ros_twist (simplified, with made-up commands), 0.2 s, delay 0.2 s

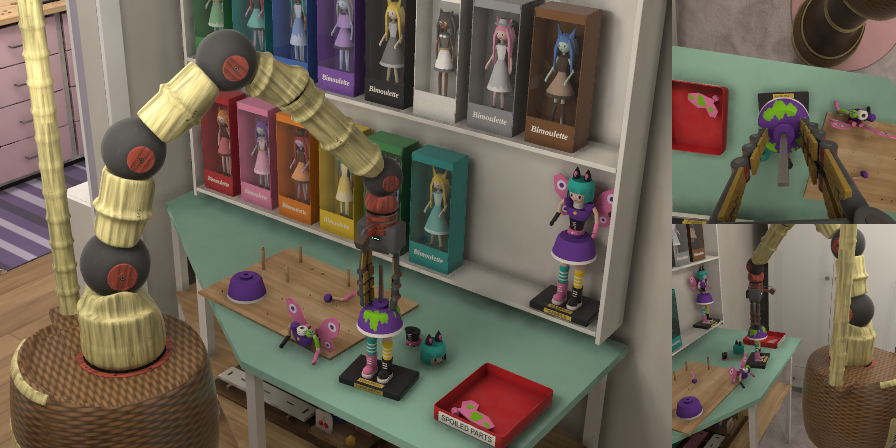R 577 -30 993, 0 0 -100, -57 82 0, 48. Base. Camera -323 -1654 2064, 40 81 -44, 90 -44 -1

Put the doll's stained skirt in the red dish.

twist: {linear: {x: 0.000, y: 0.000, z: 0.000}, angular: {x: 0.00, y: 0.00, z: 0.00}}
gripper: {position: 0.027}
cmd_vel: {linear: {x: 0.000, y: 0.000}, angular: {z: 0.00}}
